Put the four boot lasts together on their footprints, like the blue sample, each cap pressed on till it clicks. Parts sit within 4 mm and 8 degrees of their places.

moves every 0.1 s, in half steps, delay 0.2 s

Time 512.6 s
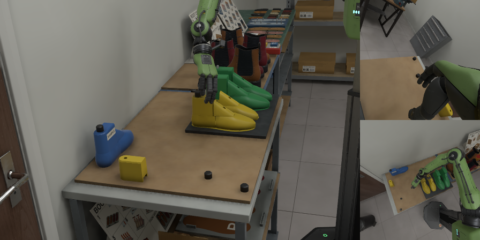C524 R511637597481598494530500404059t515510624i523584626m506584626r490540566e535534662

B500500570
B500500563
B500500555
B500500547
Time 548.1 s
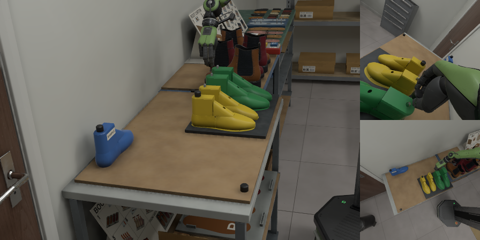C524 R519632687501600499469499405017t515532624i524564625m506563625r490542558e580543728

hold
hold
R502504500
R502518500e500516500
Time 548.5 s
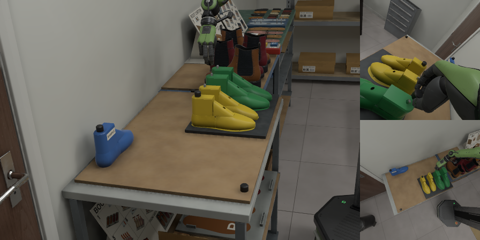C524 R519631688502600499470499405017t515532624i524564625m506563625r490542558e580543728

R500534500e500534500
R500546500e500546500
R498546498e500546500
R500536498e500538500
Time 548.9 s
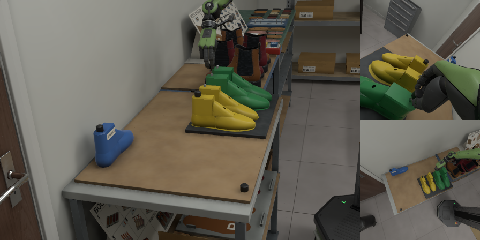C524 R519638688502600499470500405017t515532624i524564625m506563625r490542558e580549728

R500520500e500522500
hold
hold
hold
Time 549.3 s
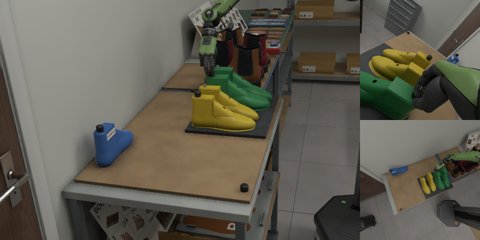C524 R519642688502600499470499405017t516531624i524564625m506563625r490542558e580554728

hold
Ri499498499r500501499
Rt500503500i500499500m500499500
Rt500499500i500501500m500501500r500499500
Rt500498500i500502500m500502500r500499501
Rt500497500i500503500m500503500
Rt500496500i500504500m500504500
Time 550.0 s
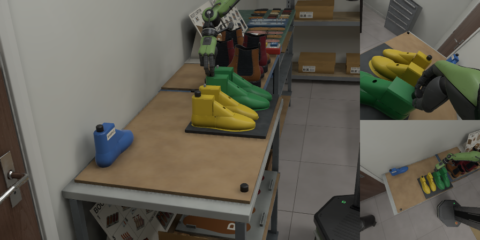C524 R519643688502600499470500405020t515530624i524566625m506564625r490542558e580554728

Rt500495500r500500502
Rm500503500r500499505
Rr500499506
Rr500499505
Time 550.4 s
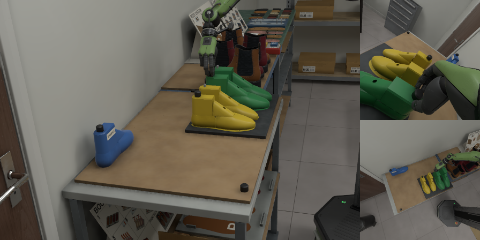C524 R519643688502600499470500405029t515525624i524569625m506568625r490541560e580554728

hold
Rr500500502
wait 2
R500496498
R500486498e500488500
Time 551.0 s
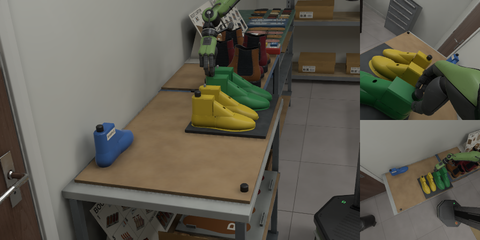C524 R519643688502600499470500405030t515525624i524570625m506569625r490540566e580554728

R500474500e500474500
R502470500e500470502
R502480500e500478502
R502492500
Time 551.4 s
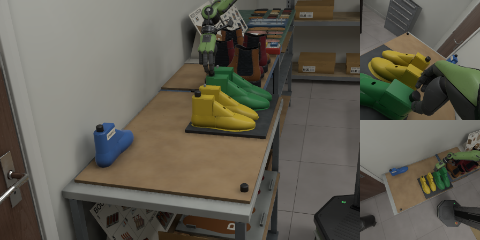C524 R519638688502600499470499405030t515525624i524570625m506569625r490540566e580550728

hold
hold
hold
hold
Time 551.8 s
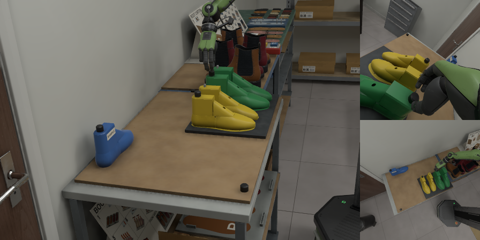C524 R519637688502600499470500405030t515525624i524570625m506569625r490540566e580549728

Rt500509500i500492500m500492500
Rt500512500i500488500m500489500
Rt500504500i500496500m500497500
Rt501513496i499494498m499495498r500500499
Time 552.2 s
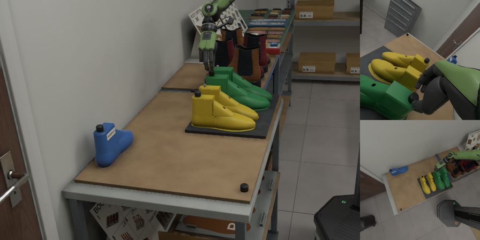C524 R519637687502600499470499405016t515531625i524563626m507563625r490540566e580549728

Rt500503500i500497500m500497500r500499500
Rt501510496i499493498m500494498r500500499
Rt502522490i498487496m500489495r500500497
Rt499497501i500500501m500500501r500500501
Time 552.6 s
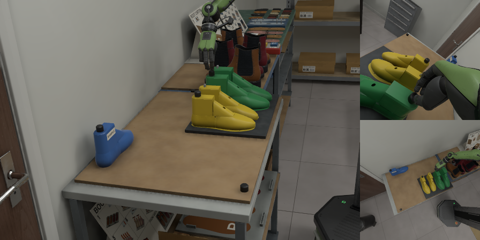C524 R519637687502600499470499405003t516539623i523557625m506558624r490540566e580549728

Rt499494503i500502501m500503502r500500499
Rm500503502r500501498
Rt500495502i501502500m500501501r500500501
hold
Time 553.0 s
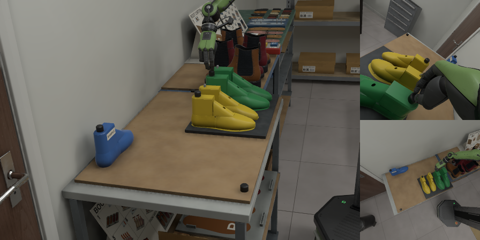C524 R519637687502600499470499405001t515540623i523556625m506557624r490540564e580549728

hold
hold
R500504500
R500516500e500516502
R502528500e500530502
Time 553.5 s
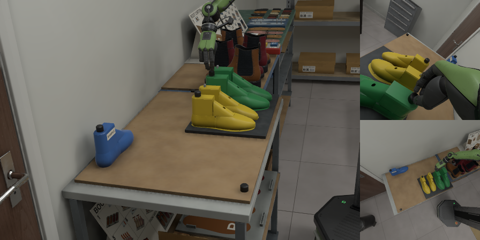C524 R519638688502600499470500405006t515536624i524558625m506557625r490540566e580549728

R500530500e500532500
R502528502e500522502
Rm500503503
Rm500504504
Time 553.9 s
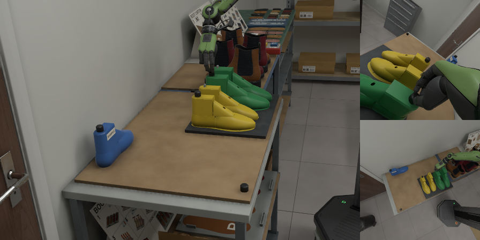C524 R519639687501600499470499405006t515535625i524558625m506555623r490540566e579553727

Rt500502500m500505505
R501526506500500498500t500504499i499500500m500505503
Rt501509498i499498500m500502502r500500499
R502520508t501513496i499495499m500500501r500500497e502502508
R501508506t502515495i499494498m500499500e502490508
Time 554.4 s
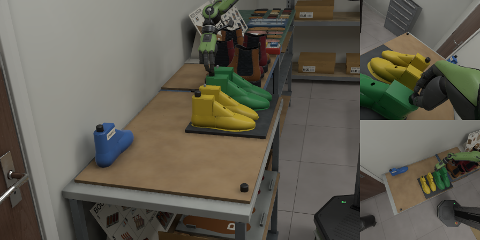C524 R519640687501600499470499405006t515535624i523557625m506555622r490540566e579553727

R501496504t501508498i500498499m500501501r500500497e501478506
R502488502t501506498r500500497e501476504
R504488501t500504499
R504494499t499494502i500502501m500502502r500500504
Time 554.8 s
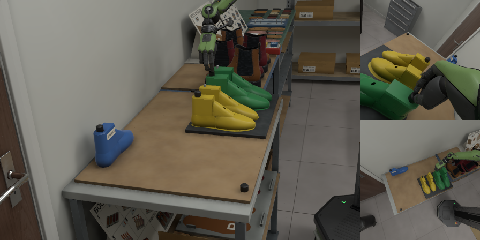C524 R519638688502600499470499405000t516543622i523555624m506556623r490540561e580550728

Rt499493502
hold
hold
Rt500491500i500509500m500508500
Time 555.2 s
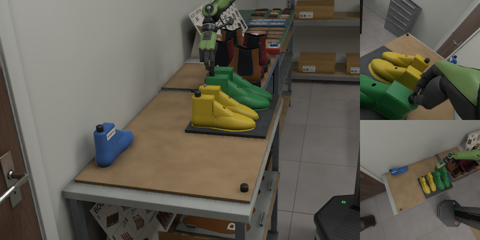C524 R519638687502600499470499405005t515537624i523557625m506558625r490540565e580549728

Rt500488500i500513500m500512500
hold
hold
hold
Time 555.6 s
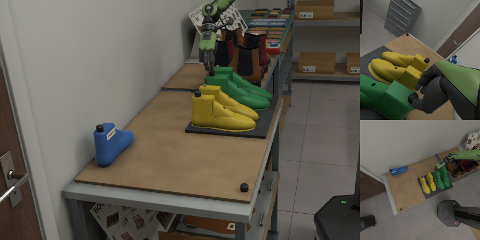C524 R519638687502600499470499405027t515526624i523568625m506568625r490540566e580549728

hold
hold
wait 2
R500510500e500508500
R500522500e500522500
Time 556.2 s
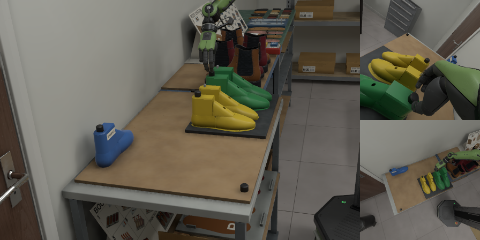C524 R519638687502600499470499405030t515524624i523570625m506570625r490540566e580549728

R500530500e500528500
R500522500e500522500
hold
hold
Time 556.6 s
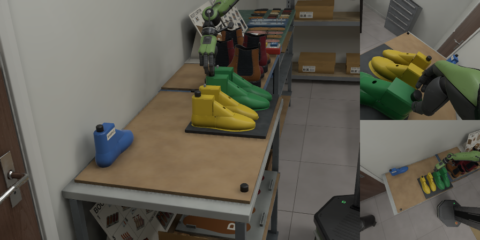C524 R519643688502600499470499405030t515524624i523570625m506570625r490540566e580554728

hold
hold
hold
Rt500505500i500495500m500495500
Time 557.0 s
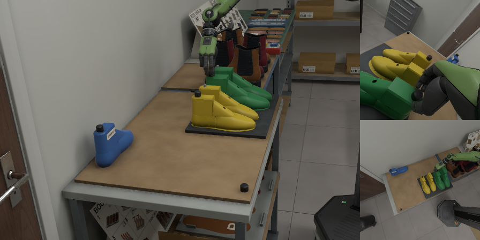C524 R519643688502600499470499405030t515524624i523570625m506570625r490540566e580554728

hold
Rt500505500i500495500m500495500
Rt500504500i500495500m500495500
Rt500504500
Rt500502499i500499499m500500499
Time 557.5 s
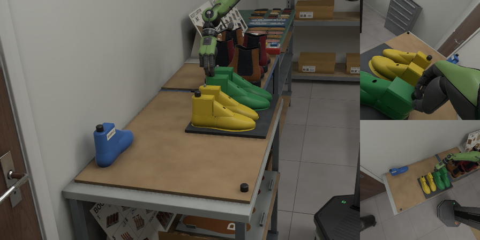C524 R519643688502600499470499405020t515529624i523565625m506564625r490540566e580554728

Rr500500498
hold
Rt500503500i500498500m500498500r500501498
Ri500497500m500498500
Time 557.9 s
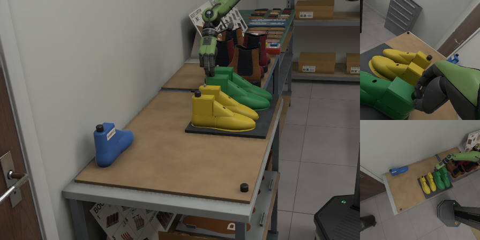C524 R519643688502600499470499405019t515530624i524564625m506563625r490540564e580554728

Rr500500499
R500496500r500500499
R500492500e500494498
R500490500e500490500
R502492500e500492500
R502496500
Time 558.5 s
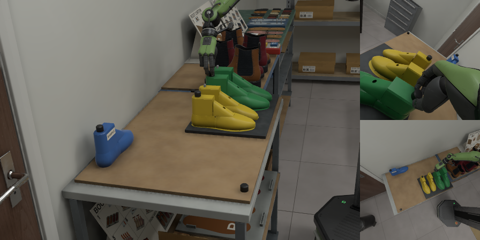C524 R519642688502600499470499405018t515530625i524564626m506563625r490541562e580553728

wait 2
Rt501502500i500499500
Rt500501500i500499500m500499500
Rt500499500i500501500m500502500
Rt500497500i500503500m500503500
Rt500496500i500504500m500504500
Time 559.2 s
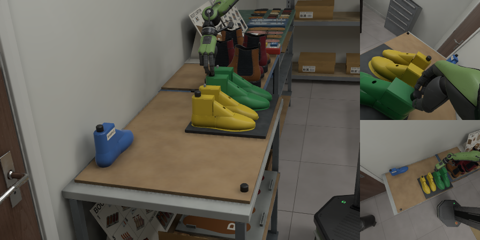C524 R519641688502600499470499405020t515529625i524565626m506563625r490541562e580553728

Rt500495500i500504500m500505500r500500501
Rr500500502
Rr500500503
Rt501500499
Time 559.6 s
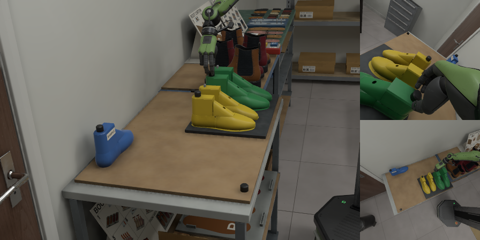C524 R519641688502600499470499405030t514524625i524569626m506568625r490541563e580553728

Ri499500499
hold
hold
Rr500499501
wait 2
R500496500
R500484500e500484498
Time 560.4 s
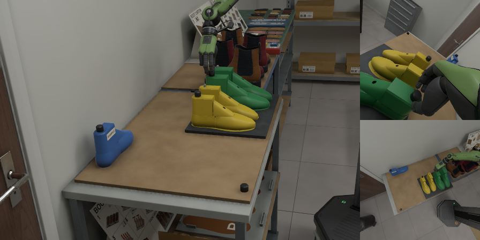C524 R519641688502600499470499405030t515524624i523570625m506569625r490540566e580553728

R502468500e500466500
R502460500e500458500
R504468499e500466500
R502484500
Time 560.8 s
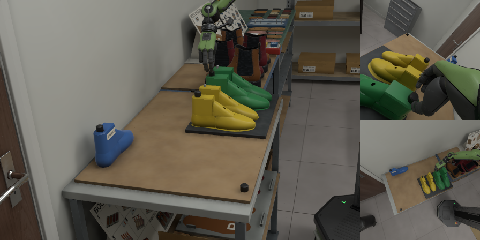C524 R519636688502600499470499405030t515524624i523570625m506569625r490540566e580547728

R500496500
hold
hold
hold
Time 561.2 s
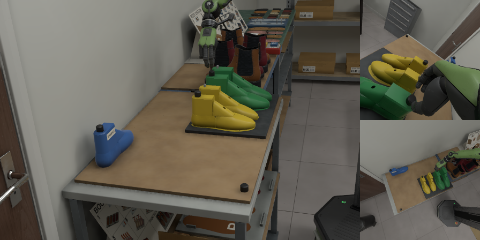C524 R519634688502600499470499405030t515524624i523570625m506569625r490540566e580545728

hold
B505500505
B515500515
B528501528
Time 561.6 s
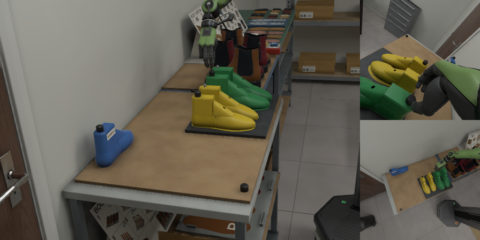C524 R519633687502600498470499404030t515524624i523570625m506569625r490540566e579545728

R496504489 B540501539
B550502549
R498500490 B557503556
B562504562
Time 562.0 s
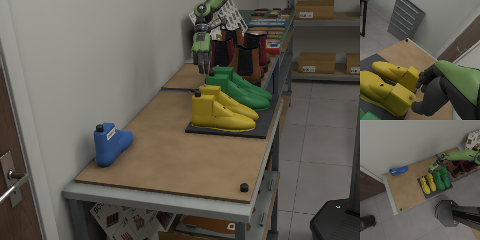C524 R509634656502600498480499402030t515524624i523570625m506569625r490540566e565545703

B566504564
B568504565
R501500496 B566504564
B562504561
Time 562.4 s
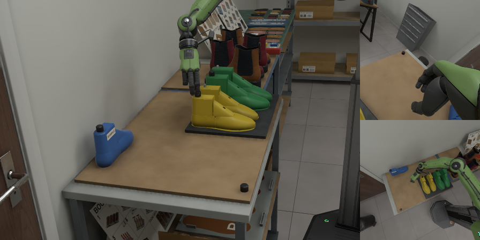C524 R500634599502600499499499400030t515524624i523570625m506569625r490540566e546545655

B557503555
B549502546
B539502537
R502498508 B527501528
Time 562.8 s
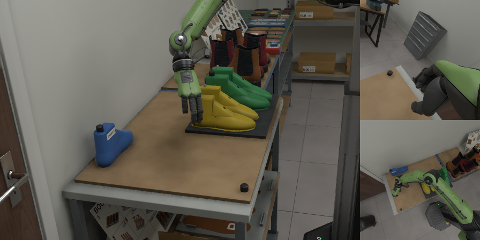C524 R501634547502600500516500401030t515524624i523570625m506569625r490540566e537545611

B515501515
R500496510
R500496510
hold
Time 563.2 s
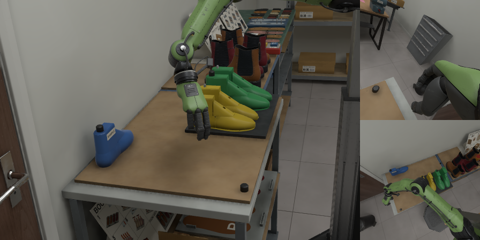C524 R502634531502600500521500402030t515524624i523570625m506569625r490540566e535545597

hold
hold
hold
hold
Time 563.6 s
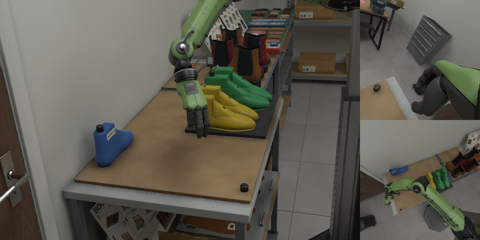C524 R502634532502600500521499402030t515524624i523570625m506569625r490540566e535545597

hold
hold
hold
R525514493500496500500t500497500i500502500m500503500 B500500500
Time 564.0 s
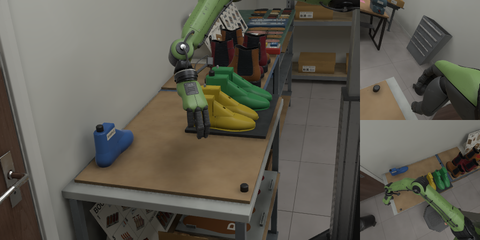C524 R503634532502600500521499402030t515524624i523570625m506569625r490540566e535545597

R551526488500490500500
R571536488500486502500
R583538488500484502500
R591538488500484502500
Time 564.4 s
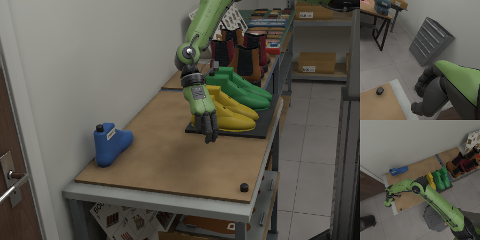C524 R511638530502600500527499404035t515522624i523571625m506572625r490540566e535545597

R590532493498484502500
R571522498498488500500
R549514501500492500500
R525506501
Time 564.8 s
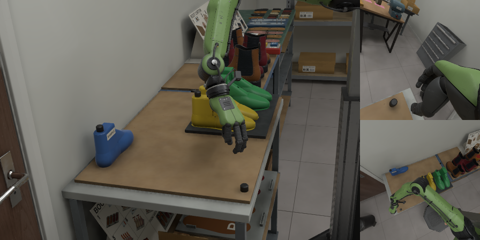C524 R529645528500600500537500407035t515521624i523572625m506572625r490540566e535545596

hold
hold
hold
hold
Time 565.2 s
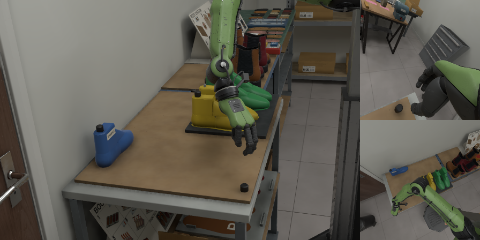C524 R532646528500600500538500408035t515521624i523572625m506572625r490540566e536545596

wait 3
R500502502
R501504504
R501504504
hold
hold
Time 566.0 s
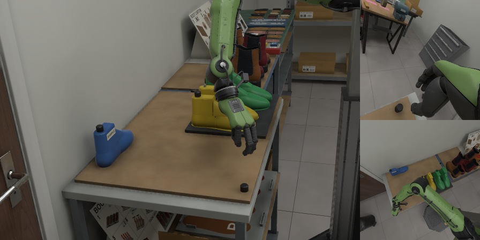C524 R532647529500600500538500408035t515521624i523572625m506572625r490540566e535545596

hold
R500508500e500508500
R500520500e500520500
R500536500e500534500
R500548498e500542498
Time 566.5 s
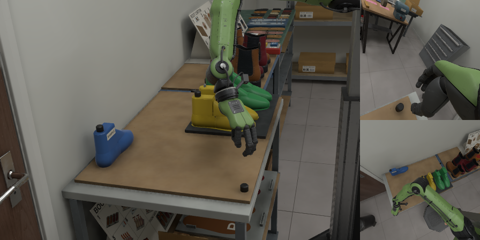C524 R532649529500600500538500408035t515521624i523572625m506572625r490540566e535547596

R500558498e500548498
R502556498e500546498
R501552496e500546500
R499550496e500546500
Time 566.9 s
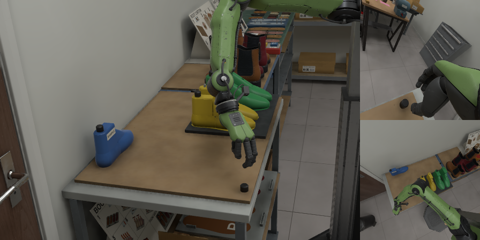C524 R532659530499600501538501407035t515521624i523572625m506572625r490540566e535557596

R499550496e500546500
R499550496e500546500
R499550496e500546500
R499548496e500546500
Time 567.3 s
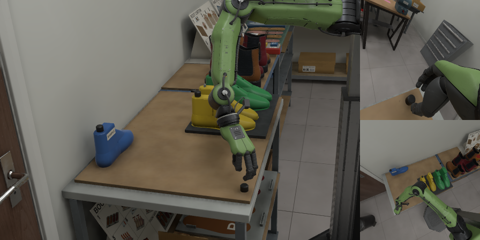C524 R532669530499600501538501407035t515521624i523572625m506572625r490540566e535567596

R499542496e500544500
R499528496e500534500
R499512496
R500502500
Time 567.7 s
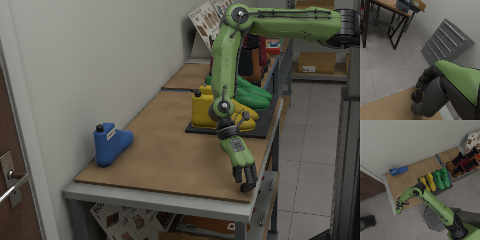C524 R532678529500600500538500408035t515521624i523572625m506572625r490540566e535576596

hold
hold
hold
Rt500504500i500497500m500496500
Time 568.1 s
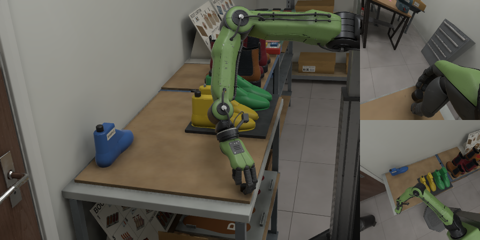C524 R532678529500600500538500408035t515521624i523572625m506572625r490540566e535576596

Rt500512500i500489500m500488500
Rt500506500i500494500m500495500
Rt500505499i500499500m500498499r500500498
Rt500506499i500498500m500498499r500500497
Ri500497499r500500497
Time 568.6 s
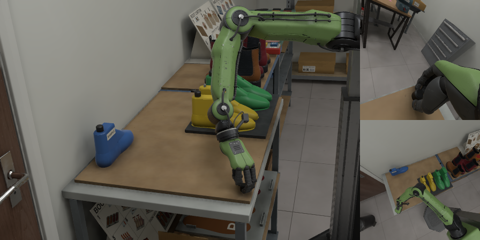C524 R532678529500600500538500408020t515529624i524564625m506565625r490540566e535576596

Rr500500497
Rt501505499m500497499r500500497
Rm500497499r500500497
Rt501506498r500500497
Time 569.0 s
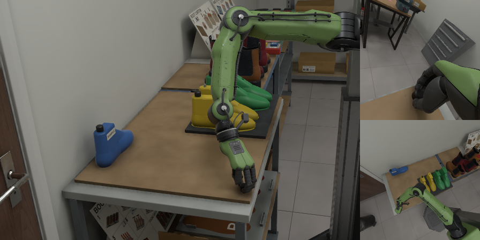C524 R532678529500600500538500408018t515531624i524564625m506564625r490540562e535576596

Rr500501498
hold
R502494500e500492500
R500482500t500505499i499497500r500501499e500482500
